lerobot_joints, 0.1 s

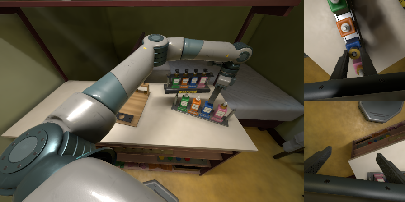R joints 117 58 -92 127 -65 98 -109, 438 -284 258, 0 0 -100, 0 100 0, 128. L joints 100 10 -97 74 -79 88 153, 678 -5 145, 0 0 -100, 100 0 0, 30. Torso joints 685. Base. Head 34 44. Camera 124 44 554, 59 40 -70, 56 -83 0
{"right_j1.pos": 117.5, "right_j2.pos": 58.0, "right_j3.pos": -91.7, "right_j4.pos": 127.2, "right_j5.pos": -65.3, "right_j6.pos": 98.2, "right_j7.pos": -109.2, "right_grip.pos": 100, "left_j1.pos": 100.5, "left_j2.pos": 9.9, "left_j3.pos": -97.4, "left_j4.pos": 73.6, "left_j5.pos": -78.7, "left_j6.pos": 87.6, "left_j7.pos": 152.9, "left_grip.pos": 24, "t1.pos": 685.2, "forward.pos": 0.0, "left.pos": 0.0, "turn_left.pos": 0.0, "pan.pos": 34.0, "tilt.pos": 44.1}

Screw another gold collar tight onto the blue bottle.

{"right_j1.pos": 117.5, "right_j2.pos": 58.0, "right_j3.pos": -91.7, "right_j4.pos": 127.2, "right_j5.pos": -65.3, "right_j6.pos": 98.2, "right_j7.pos": -109.2, "right_grip.pos": 100, "left_j1.pos": 100.2, "left_j2.pos": 9.8, "left_j3.pos": -97.5, "left_j4.pos": 73.7, "left_j5.pos": -78.9, "left_j6.pos": 87.3, "left_j7.pos": 153.0, "left_grip.pos": 16, "t1.pos": 685.2, "forward.pos": -0.1, "left.pos": 0.0, "turn_left.pos": 0.0, "pan.pos": 34.0, "tilt.pos": 44.1}
